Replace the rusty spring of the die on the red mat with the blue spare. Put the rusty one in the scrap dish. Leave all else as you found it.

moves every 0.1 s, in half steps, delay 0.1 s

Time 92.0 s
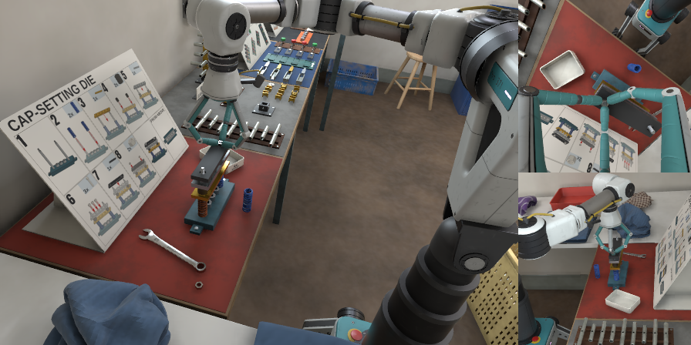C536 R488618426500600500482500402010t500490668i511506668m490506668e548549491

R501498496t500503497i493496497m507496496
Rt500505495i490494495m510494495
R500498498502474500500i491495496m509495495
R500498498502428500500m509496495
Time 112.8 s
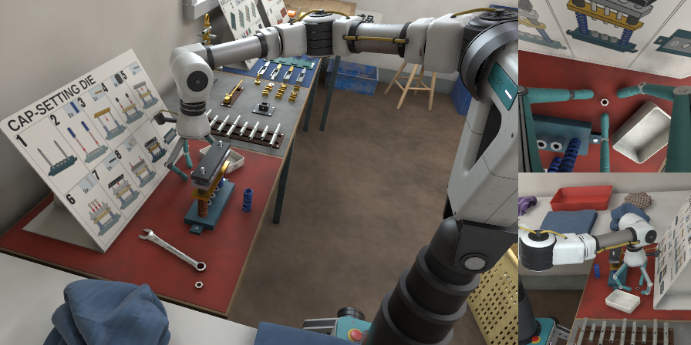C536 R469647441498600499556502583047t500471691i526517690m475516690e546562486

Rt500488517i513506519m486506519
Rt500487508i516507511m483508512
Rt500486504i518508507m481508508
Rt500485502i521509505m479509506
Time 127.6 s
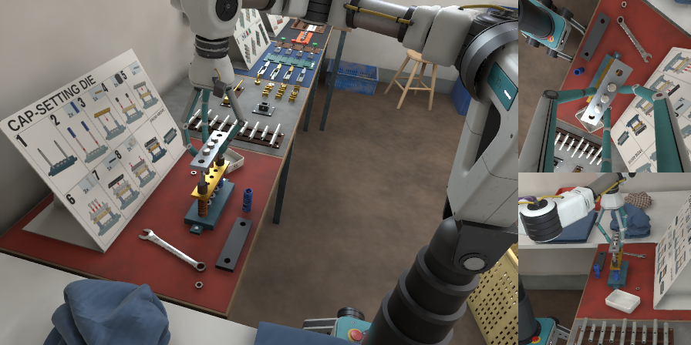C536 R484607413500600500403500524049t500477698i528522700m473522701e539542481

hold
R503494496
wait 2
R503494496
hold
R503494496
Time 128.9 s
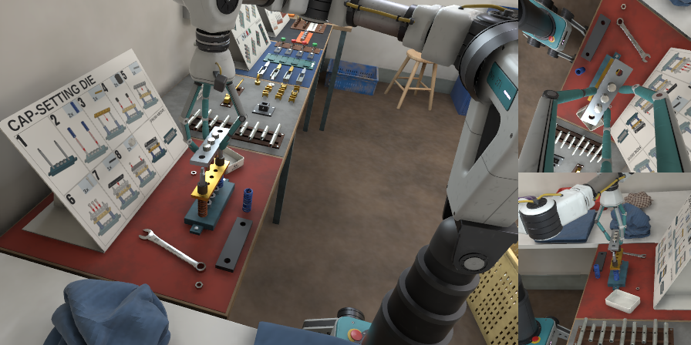C536 R485599414500600500403500524049t500477698i528522700m473522701e540540482

R556446561
R577490586e582502585
R589544598e598526594
R587582598e607542591
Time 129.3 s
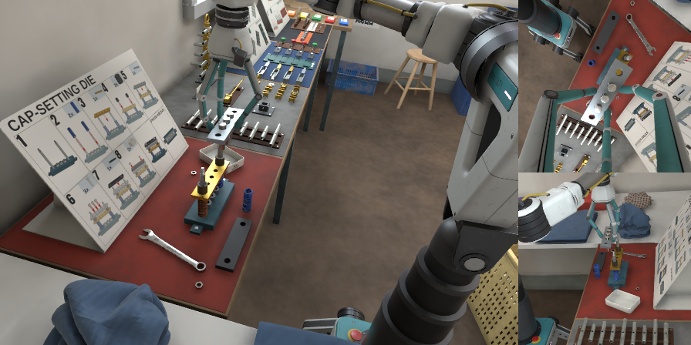C536 R495598426499600500403499525049t500477698i528522700m473522701e551538494

R579610586e600552576
R569624574e594556562
R561628564e586554551
R554620557e580548541
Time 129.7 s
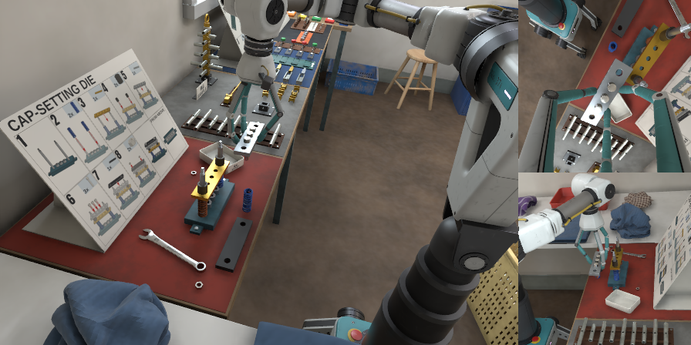C536 R507618440500600500403500524049t500477698i528522700m473522701e567547505

R541600542e558536527
R526576525
R513554508
R506540501
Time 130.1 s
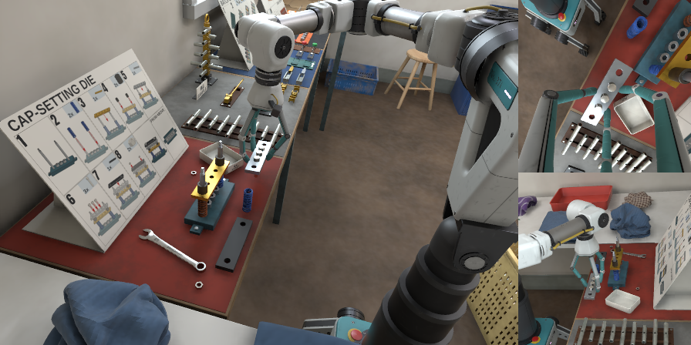C536 R512633446500600500403500524049t500477698i528522700m473522701e574553508

R502532498
R500530498
R500530498
R502530498
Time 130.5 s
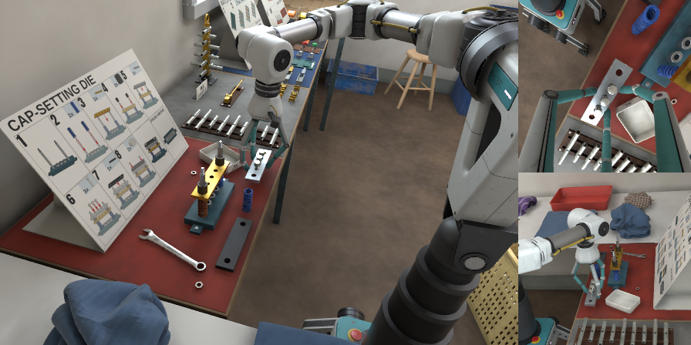C536 R512640446500600500403500524049t500477698i528522700m473522701e574555508

R503530496
R503528496
R500518498
hold
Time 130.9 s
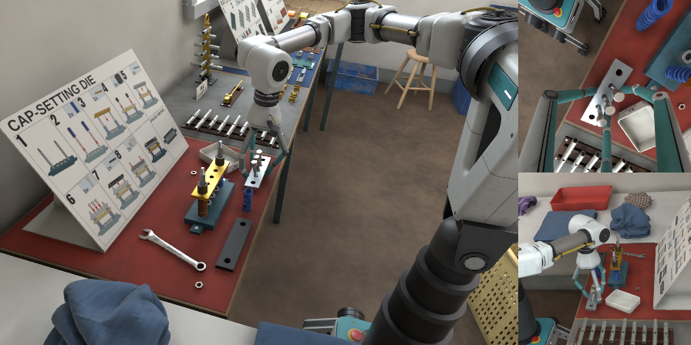C536 R512645446500600500403500525049t500477698i528522700m473522701e574557508

hold
hold
hold
Rt500482500i522513500m478513500
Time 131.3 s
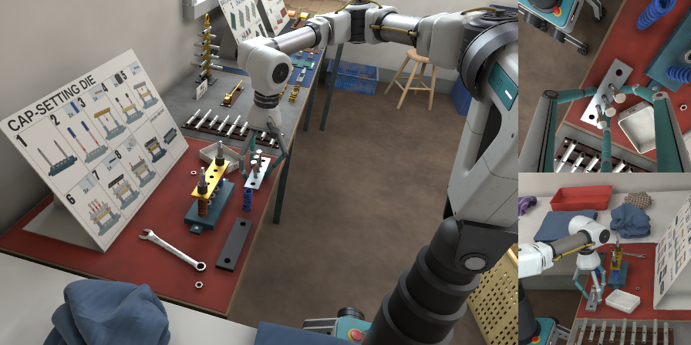C536 R512645446500600500403500525049t500477698i528522700m473522701e574557508

Ri525515501m475515501
Rt500481500i525515500m475515500
Rt500494500i523516496m476516497
R502502498t500504501i509506498m481512496
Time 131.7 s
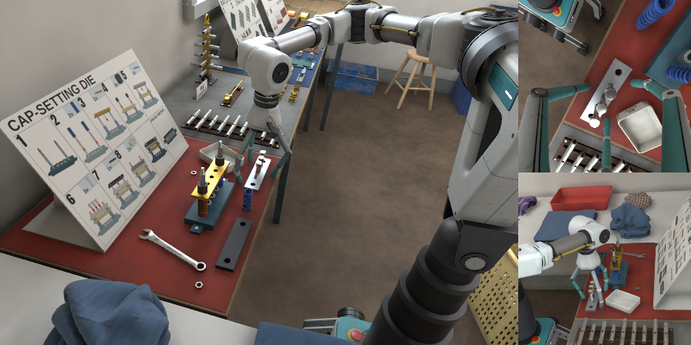C536 R512645446500600500403500524106t500458698i557539700m445539701e574557508

Rt500507501i495497500m495503498
Rt500504501i488489501m510490501
Rt500500501i491489501m514486502
Rt500499500i488485499m510489501
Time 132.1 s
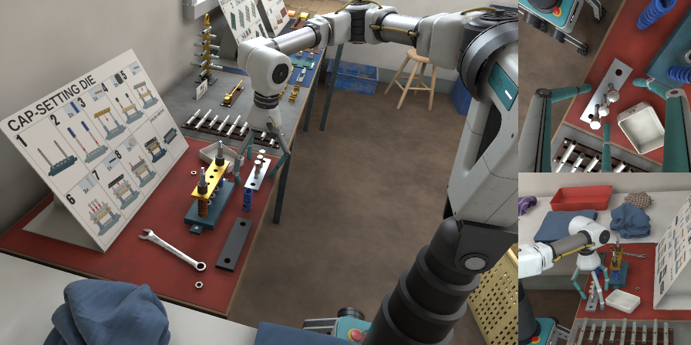C536 R512645446500600500403500525097t500464699i553534700m444536700e574558508

Ri488484499m508492500
Ri491490499m510492500
Ri502503501m511492500
Ri508511501m509495500
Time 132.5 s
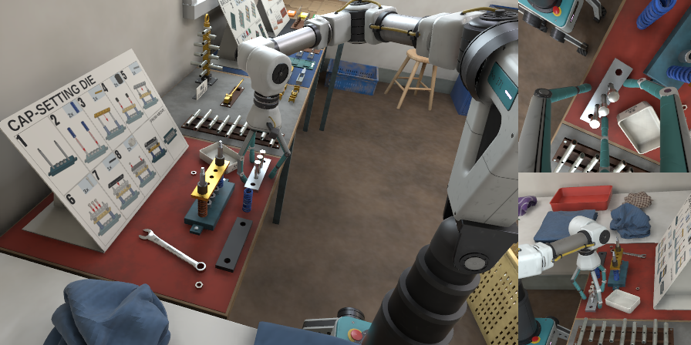C536 R512645446500600500403500525079t500463699i544524699m456525699e574558508

Ri512517500m504499501
Ri514519499m496504501
R500490498i513514498m491507500
R500474498i500497500m483512500
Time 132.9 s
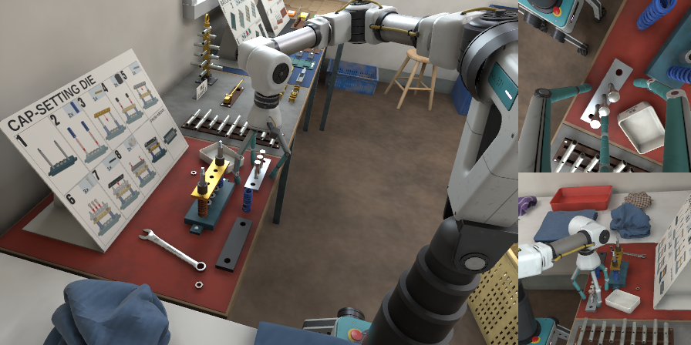C536 R512645446500600500403500524098t500463699i560544698m453529700e574558508

R500444498i493489501m486510499
R501410496t500499500i491487501m497501499
R492382488m505495500
R480362474i497496500m506494500
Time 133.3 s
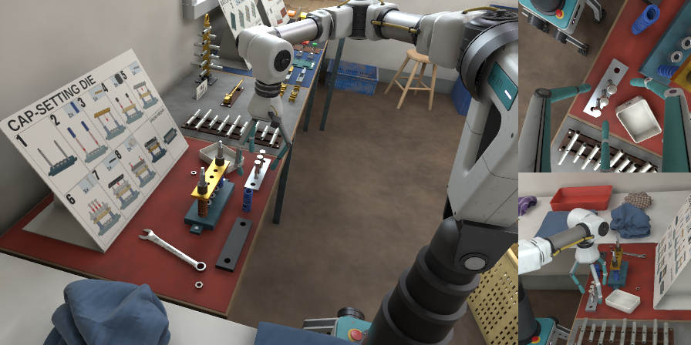C536 R512633446500600500403500525094t500463699i552531700m446533699e574553508

R464356455i499498500e449444478
R451356438
R434378416m501499500
R420414397
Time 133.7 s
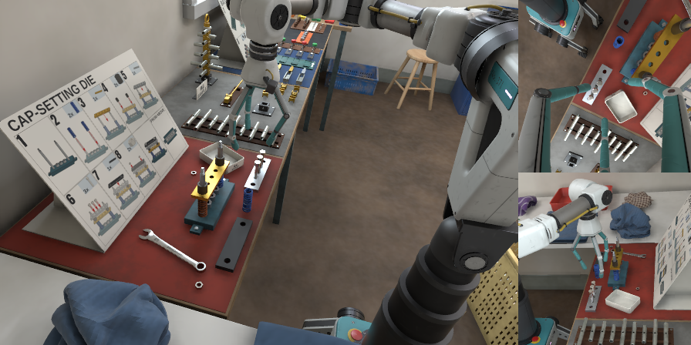C536 R504610437500600500403500525090t500462699i551529700m449530699e563544503

R408456385
R401486380
R414524394
R438566421
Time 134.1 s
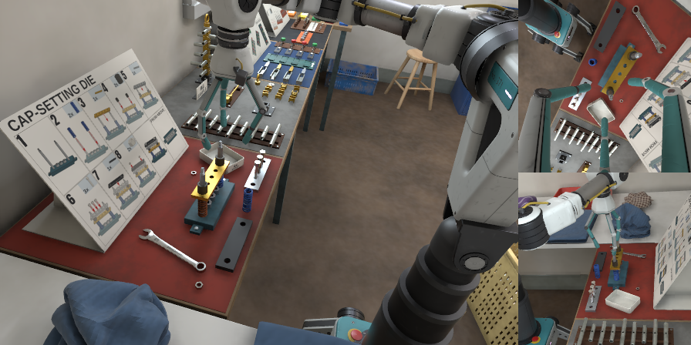C536 R489606418501600500403501524090t500462699i551529700m450529699e544542487

R464594453
R486600479
R495584493
R500562498
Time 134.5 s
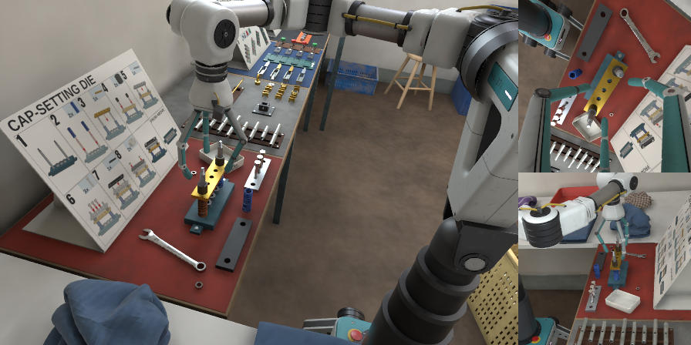C536 R484621413501600500403501525090t500462699i551529700m450529699e539550481

R502540498
R503520496
hold
hold
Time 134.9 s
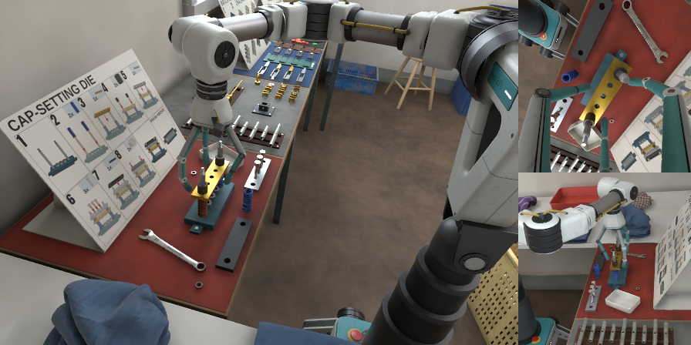C536 R484627413500600500403500524090t500462699i551529700m450529699e540552482

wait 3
R500498498
hold
R500498500
hold
R500496498
hold
hold
